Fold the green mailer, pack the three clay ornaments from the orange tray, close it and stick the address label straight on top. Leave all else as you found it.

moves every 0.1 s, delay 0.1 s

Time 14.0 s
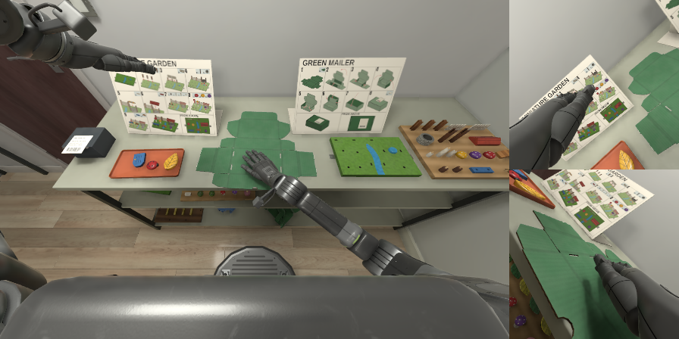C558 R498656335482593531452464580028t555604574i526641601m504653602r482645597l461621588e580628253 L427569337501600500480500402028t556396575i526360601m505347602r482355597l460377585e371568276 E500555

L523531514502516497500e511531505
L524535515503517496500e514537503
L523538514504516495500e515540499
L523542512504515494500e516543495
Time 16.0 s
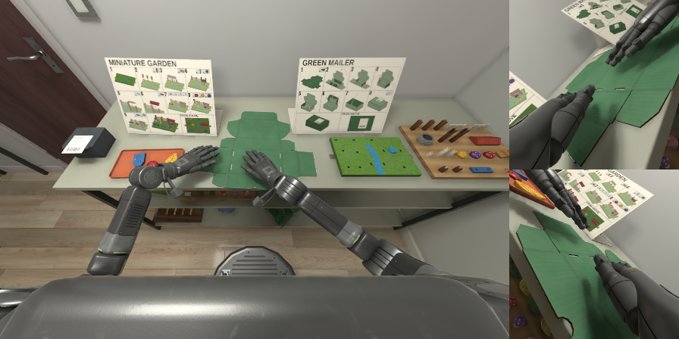C558 R497656335481593531452464580028t555604574i526641600m504653602r482645597l461621588e580628253 L443654339521595525441533427028t556396575i526360601m505347602r482355597l460377585e402629236 E500555

Rl500499500
L500500500
hold
Rl499504495
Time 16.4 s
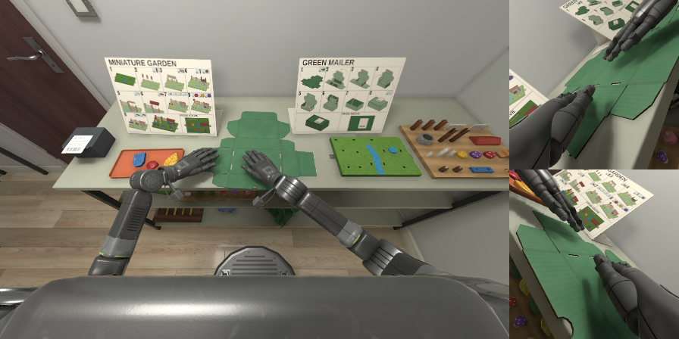C558 R497655335481593531452464580028t555604574i526641600m504653602r482645597l461619590e580628253 L442655338520595525441532426028t556396575i526360601m505347602r482355597l460377585e402629236 E500555

R501503500 L501502500
R503511500499500500500 L502511500
R504517499498500499500 L502517500499500501500
R504516498498499498500 L500516498498500502500
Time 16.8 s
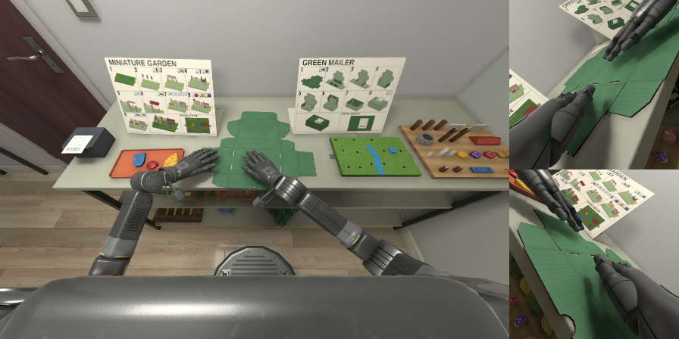C558 R498659335482594530452465580028t555604574i526641600m504653602r482645597l461620588e580628253 L443658338520595525441532426028t556396575i526360601m505347602r482355597l460377585e403629235 E500555

R503513497497499498500 L498512497497500503500
R503511497497500498500 L497511496497500503500
R503512497496501498500i501501498 L497512497497500503500i501499498m500501502
Li501500499m499501502
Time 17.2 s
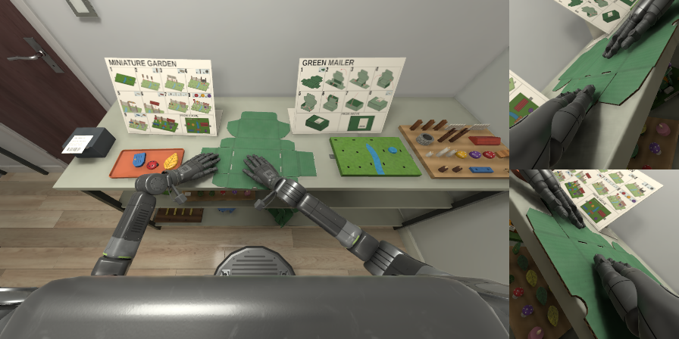C558 R499663335483595528451467581031t555604574i526645596m504656599r482646596l461621588e580629253 L442662338518596523440529426031t556396575i526355596m505344598r482354596l460377585e403629235 E500555

R502509498i500497503r501498503 L499509498i501503503
R502509499497500498500i500496504l500501497 L499508499496500502500m499505506
Ri501496504r501496504 Li501504504m499506507
Ri501496503m501496505r500496504l499501497 Li501504504m499507508r500503504
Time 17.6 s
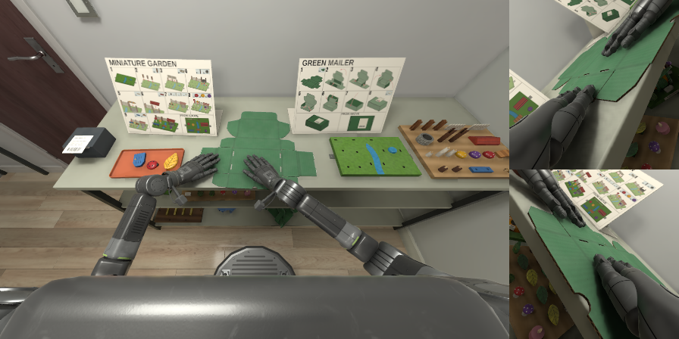C558 R499663335483594528451467580032t555604574i526645595m504656598r482647595l461622587e580629253 L442663338518595524440530425033t556396575i526354594m505343597r482353594l460377585e403629235 E500555

R501508493i501495503l499501497 L498507493i501505504
R500508480496499498500m501496506l499501496 L498508478496499502500i501505503m499507508r500504505
R500508468496498498500i501497501m500495507e509500485 L497508463496498502500i501504503m499507509r500505506
R499507461496497498500i501498501l500501500 L496507455496498503500i502502500m499508509
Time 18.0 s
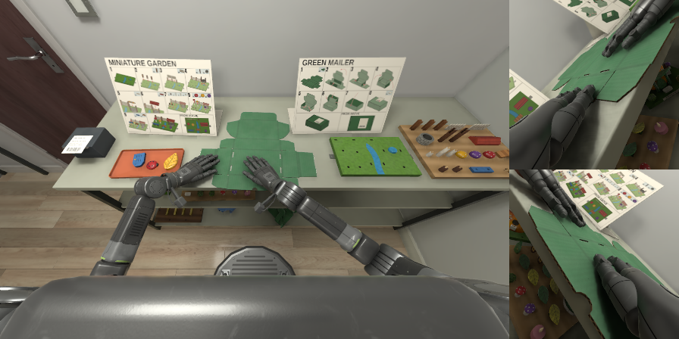C558 R499663329483594528450467580032t555604574i527645593m504658597r482647594l460622584e582629248 L441663332518595524441530425033t556396575i527354594m504343598r482353595l460377585e402628226 E500555

R499507460496497498500i501497502m501494508l500501501 L496507455496498503500i502500498m500509510r500506507e501493458
R499507463496498498500i501497503r501496506l500499502 L497507459496497502500i501502501m500510511
R499507471496498498500i501497504m501493508 L498507467r501506507
R500507484i500497505r501494508 L498507482i500502503m500511512r501507508
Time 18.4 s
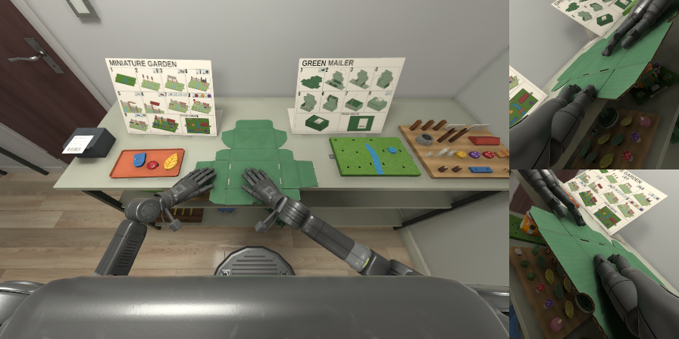C558 R498664315482595527447467578032t555604574i527645592m504657597r482648594l460623585e585629239 L440663316517595525444530423032t556396575i528355592m504343598r482353595l460377585e402625210 E500555

Rm501492509r501495506 Li500502503m500512513
Ri500496505m501491509r501494507 L499507498i499502504r501507508
Rm502490510r502494507 Li499503504m501513514
Ri500496505m502490511r502493507 L500505499496500501500m501513514r501507508
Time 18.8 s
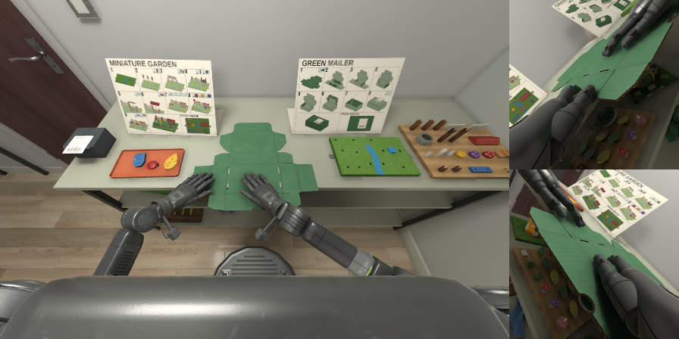C558 R497663313481594528447467578031t555604574i527644594m504655599r482646596l460623585e585629238 L440663313517595525444530423031t556396575i528356594m504344599r482354596l460377585e401625209 E500555

Ri500496505m501491509r502495505 L503497503499498499500i499503504m501514514
Ri500496506m501491510r502494506 L504486508501498498500i499503504
R502510497i500495506m501490510 L499471514499500498500r501505505
R501511498497500498500i500496505r502495504 L493465522497504497500i500499500m500508507r500498497
